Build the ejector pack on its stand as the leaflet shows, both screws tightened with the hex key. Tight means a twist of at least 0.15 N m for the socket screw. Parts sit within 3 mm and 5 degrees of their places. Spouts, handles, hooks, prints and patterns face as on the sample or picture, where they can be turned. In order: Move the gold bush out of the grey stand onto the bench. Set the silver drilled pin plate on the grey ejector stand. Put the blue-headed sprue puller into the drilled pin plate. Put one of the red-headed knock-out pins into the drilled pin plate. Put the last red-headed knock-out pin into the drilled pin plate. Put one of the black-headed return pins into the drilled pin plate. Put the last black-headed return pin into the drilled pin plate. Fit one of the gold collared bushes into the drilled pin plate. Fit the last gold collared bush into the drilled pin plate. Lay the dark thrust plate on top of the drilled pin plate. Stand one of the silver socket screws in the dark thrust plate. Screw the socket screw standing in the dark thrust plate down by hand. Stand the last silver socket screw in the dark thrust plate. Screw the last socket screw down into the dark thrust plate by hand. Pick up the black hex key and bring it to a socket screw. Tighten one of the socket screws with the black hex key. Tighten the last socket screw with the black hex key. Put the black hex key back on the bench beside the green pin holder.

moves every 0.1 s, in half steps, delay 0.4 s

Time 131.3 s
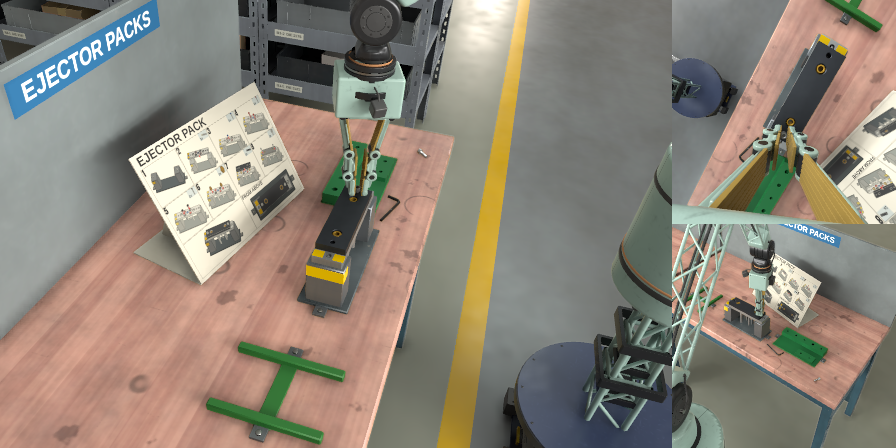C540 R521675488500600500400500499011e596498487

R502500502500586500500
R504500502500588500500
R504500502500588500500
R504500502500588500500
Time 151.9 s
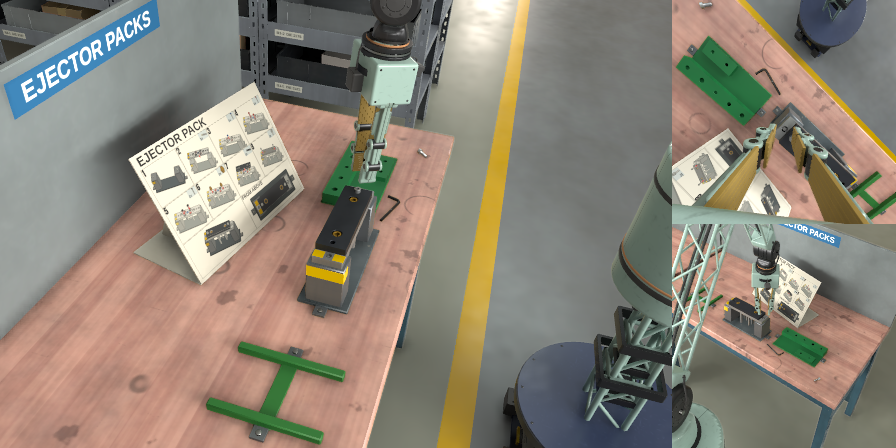C540 R525669496492600497536500407033e603491493

R519508540492474508500
R519510540492474508500
R519512544490474510500
R519512544490474510500
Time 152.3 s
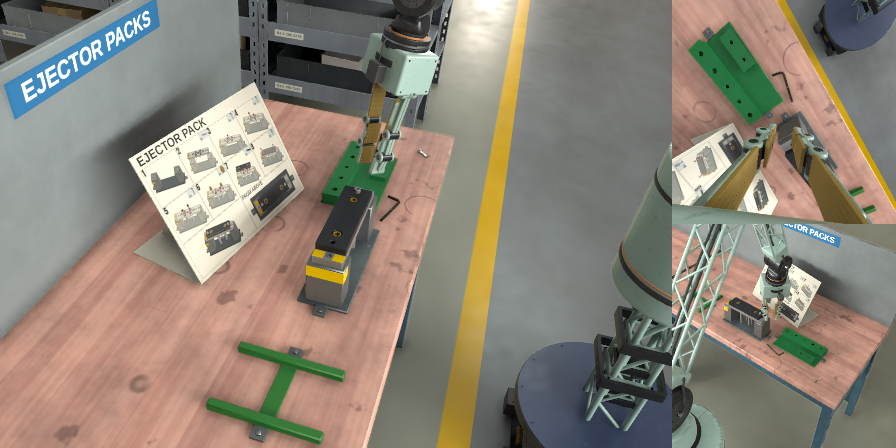C540 R529671506484598490554500416033e607489504

R521512548488470510500
R523514554488466510500
R525516558486464510500
R527516556484464508500
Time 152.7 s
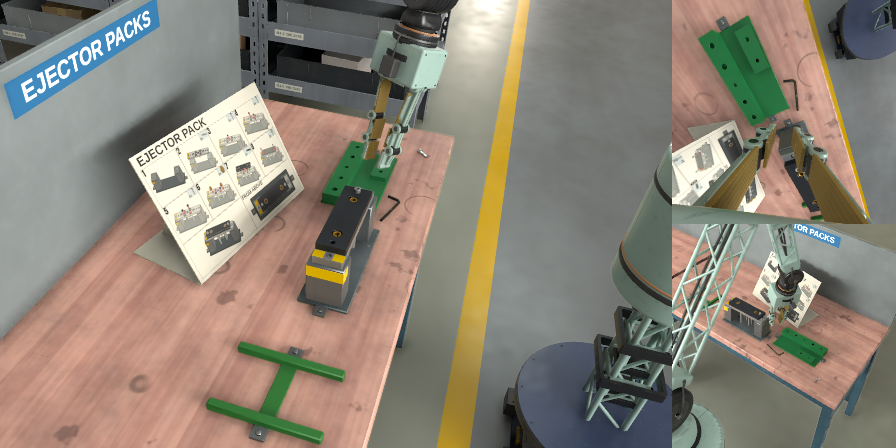C540 R533672513480596482567500426033e608490515

R527518556484466508500
R527518558484466508500
R527518556482466506500
R525518556482464504500
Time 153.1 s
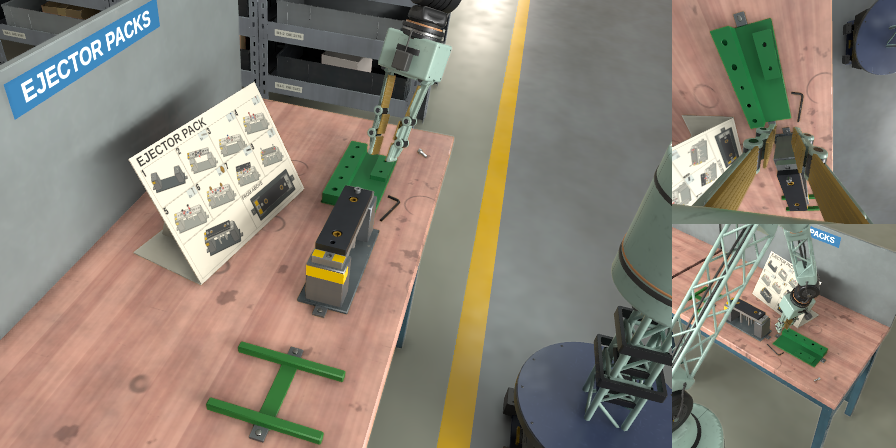C540 R538675525478592468584501445033e609494530

R525518556482464502500
R525520556482466502500
R525520556482466502500
R527520556482466500500
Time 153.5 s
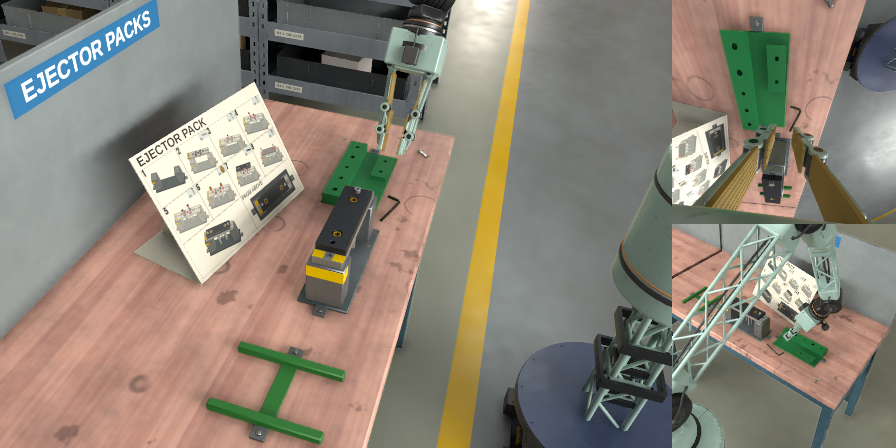C540 R543679536483587453594501467033e608503547

R525520556482466498500
R525522556482464498500
R525524556482464498500
R527524554484464496500
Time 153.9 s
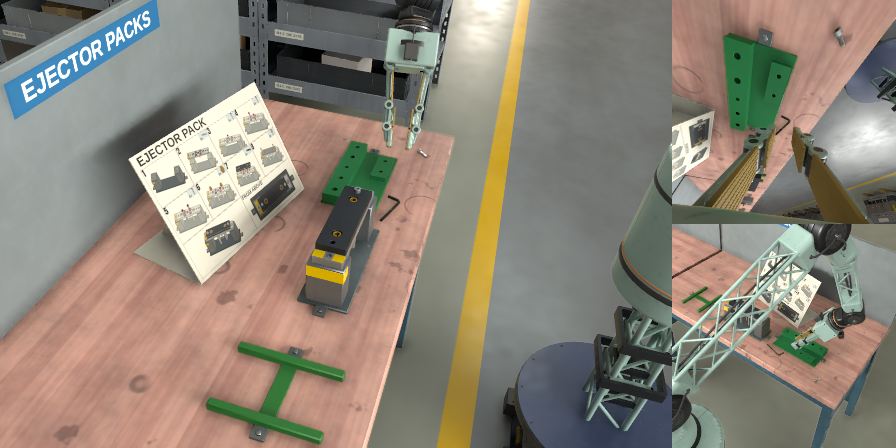C540 R548682548495579439600500492033e605516562

R525524552484466494500
R525522552484466492500
R525524554484464492500
R525526552484464492500
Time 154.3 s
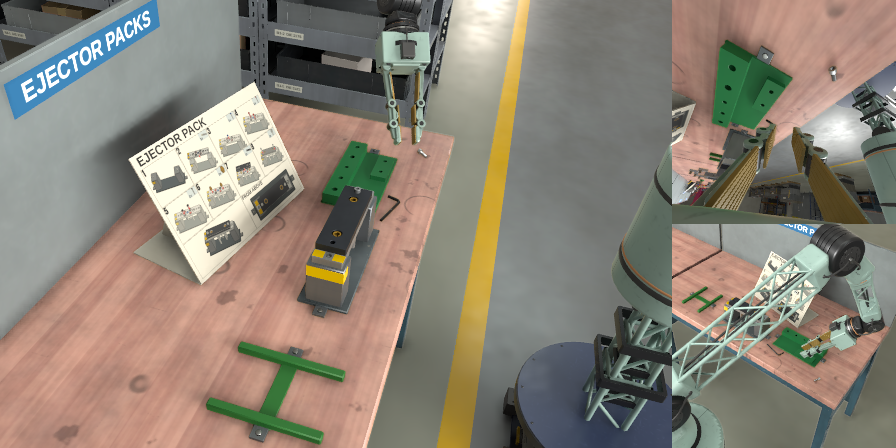C540 R554686560512571431599500517033e600532574

R523530550484464490500
R523532550486464488500
R519530540488466488500
R514528530490472490500
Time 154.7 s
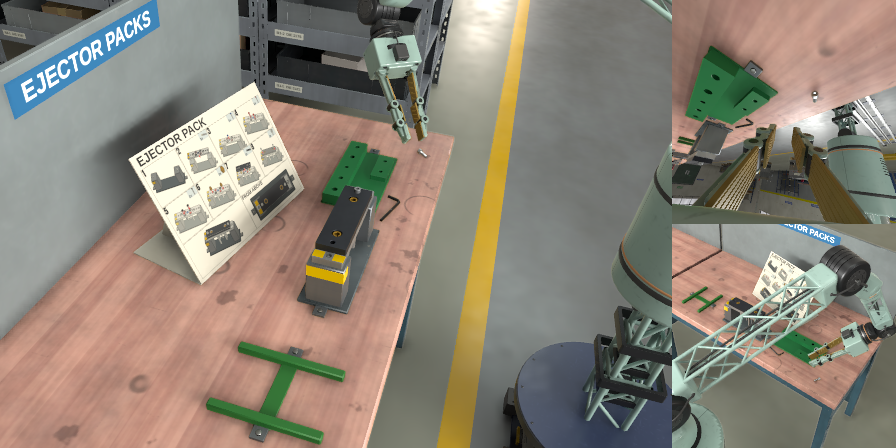C540 R559690571531562428592500540033e595551581

R508520516494484494500
hold
hold
hold
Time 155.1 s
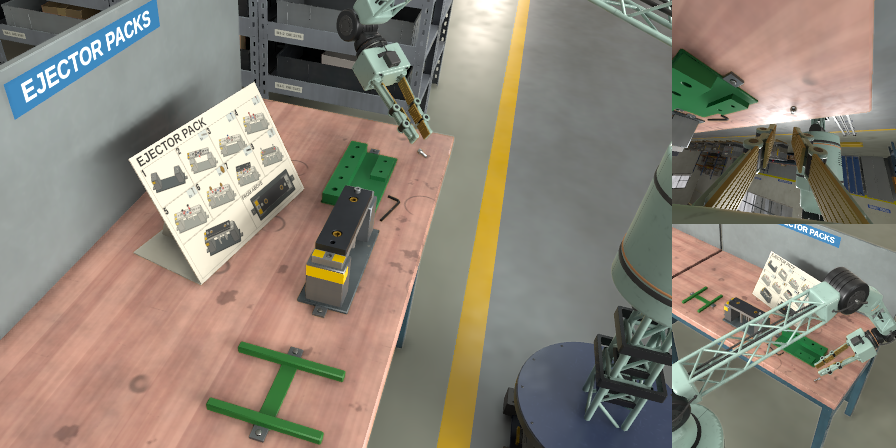C540 R564696581552552432580500561033e589572585

hold
hold
R500512498
R500522498
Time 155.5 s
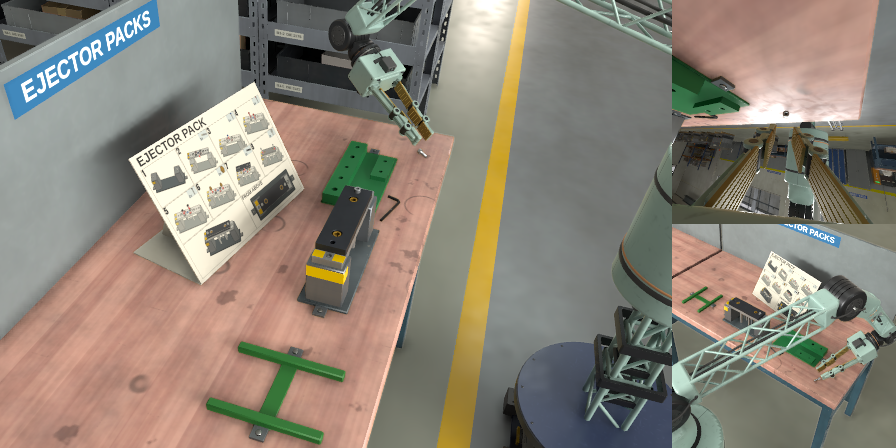C540 R565698583557548434575501566033e586580585

R500530498500502500500
R500530498500504500500
R500524498
R500518500
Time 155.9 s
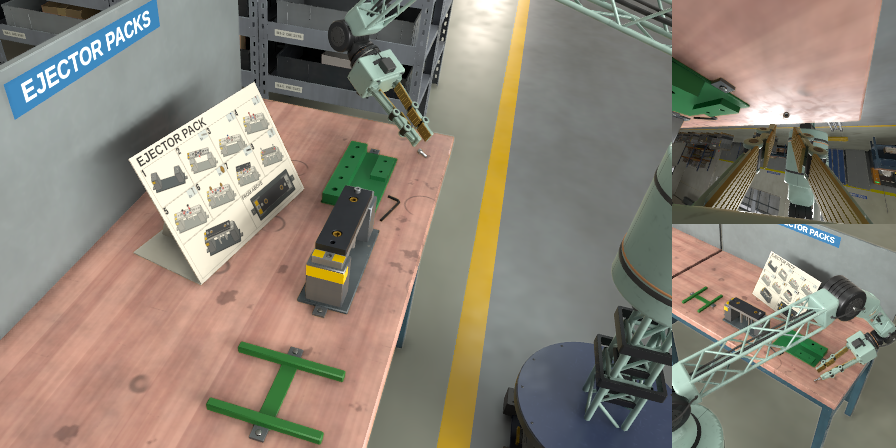C540 R565700583557549434575500566033e586580584

R500510500
hold
hold
R500500500502500500467
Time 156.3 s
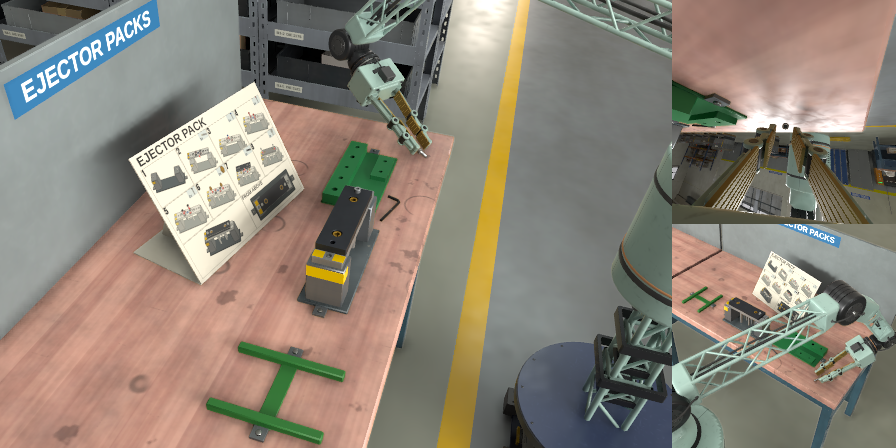C540 R565705583557548433576500565033e586585585

hold
hold
hold
hold
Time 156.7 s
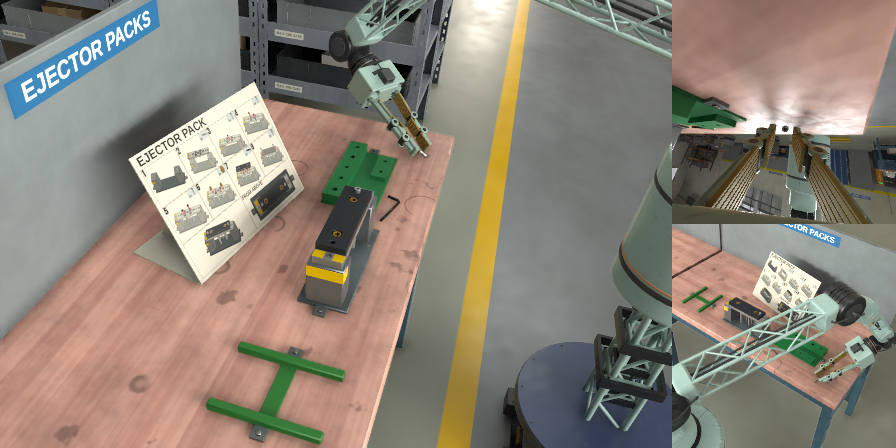C540 R565706583556549433576500565033e586586586

hold
hold
hold
hold
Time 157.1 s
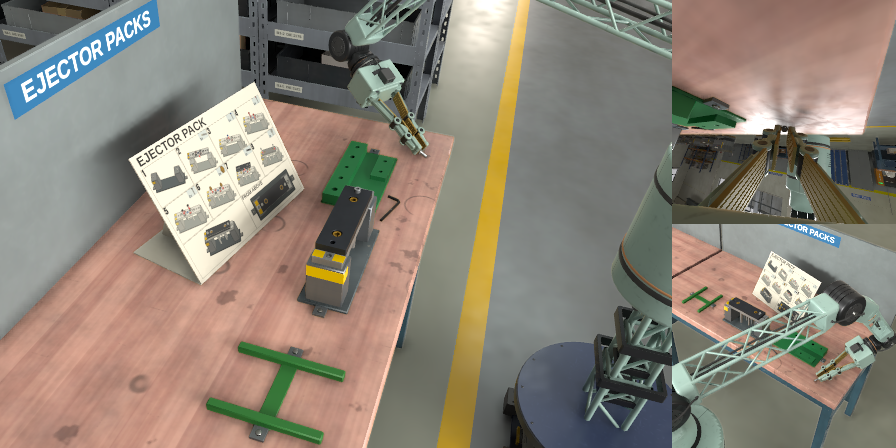C540 R565706583557549434576500565013e586585585

hold
R500482500
R498462496
R492446476506500506500
